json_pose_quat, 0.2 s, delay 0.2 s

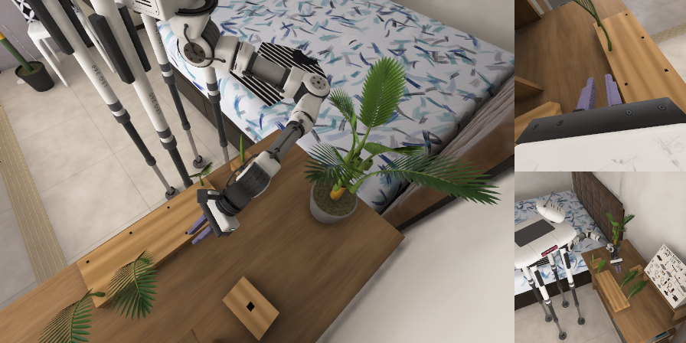R 494 -424 132, -38 -71 -60, -88 47 0, 19. Base. Camera 719 -505 754, -25 46 -85, 86 50 2
{"arm": {"position": [0.494, -0.424, 0.132], "rotation": [0.385, 0.458, -0.767, 0.231], "gripper": 0.019}, "base": [0.000, 0.000, 0.000]}

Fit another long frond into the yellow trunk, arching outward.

{"arm": {"position": [0.469, -0.469, 0.107], "rotation": [0.439, 0.322, -0.820, 0.177]}}
